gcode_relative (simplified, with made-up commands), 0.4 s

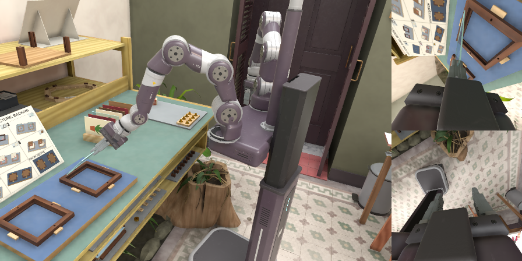R 224 -401 172, 0 -1 -100, -1 -100 1, 71. L 430 516 173, 52 54 -66, -70 -18 -69, 2. Base. Camera -408 1107 786, 49 -74 -46, -82 -57 6

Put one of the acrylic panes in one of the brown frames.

T2 G91 G1 X0.1 Y-1.5 Z-3.9 A0.5 B0.0 C0.2 S0.1
